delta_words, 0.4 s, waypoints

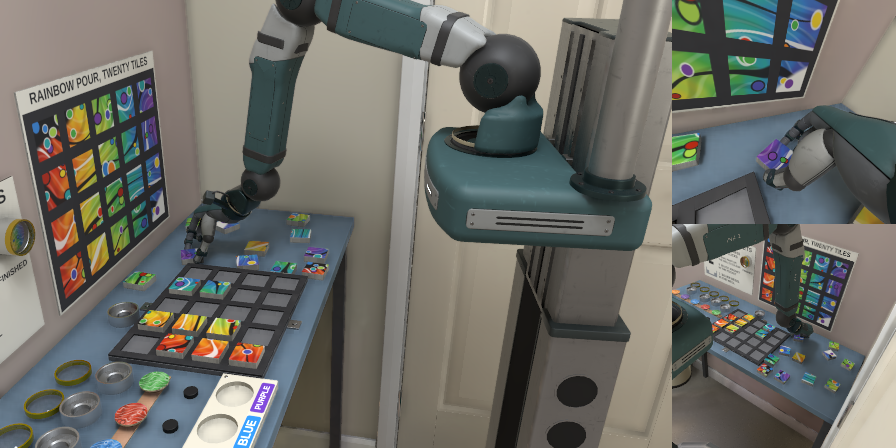R -290 576 1113, -40 88 -24, -52 0 85, 27, tips 15 17 124, 15 76 126, 6 44 70. Base. Camera 593, 1 41 91, 100 -2 0

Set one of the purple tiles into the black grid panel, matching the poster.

R left 2 near 1 tipaway 13 ccw 21 tipright 14 close 16t501512498i501489498m500500496 B500500500
